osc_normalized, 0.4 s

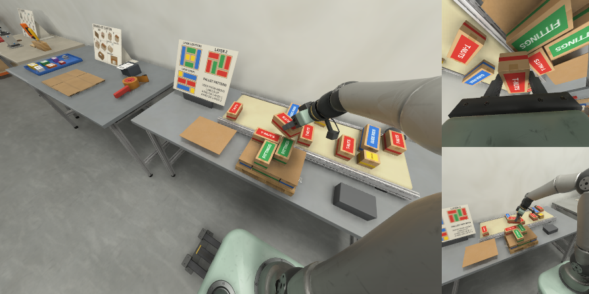R 536 165 138, 29 41 -86, -83 56 -1, 55. Base. Camera -2 188 550, 55 32 -78, 50 -86 0

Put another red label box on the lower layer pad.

[-0.494, -0.214, -0.010, -0.001, 0.000, 0.472, 0.17, 0.000, 0.000, 0.000]
